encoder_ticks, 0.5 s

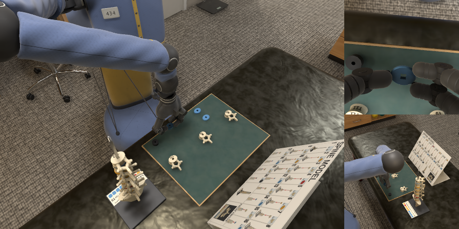R joints 111 15 -121 123 -58 4 85, 567 17 729, 0 0 -100, -33 94 0, 24, tips 0 -24 158, 15 23 160, -15 22 160. Torso joints 521. Base. Camera 1097 -186 1551, -56 23 -79, 41 91 -3
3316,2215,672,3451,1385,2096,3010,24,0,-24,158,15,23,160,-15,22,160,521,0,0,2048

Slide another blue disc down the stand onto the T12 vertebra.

3393,2263,685,3453,1372,2181,2972,9,0,-20,156,15,20,159,-15,19,158,521,0,0,2048
